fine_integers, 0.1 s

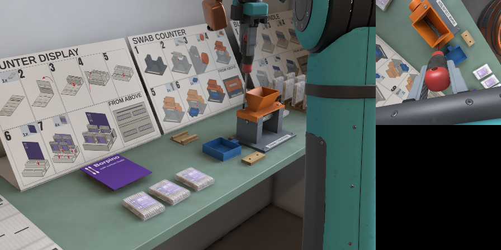R 626 -382 260, 0 0 -100, -94 35 0, 32. Camera -125 416 500, 72 -58 -39, -62 -78 0
62634,-38158,26020,-17967,25759,-53,3150

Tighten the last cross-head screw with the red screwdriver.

62653,-38199,25575,-20141,24099,-26,2185
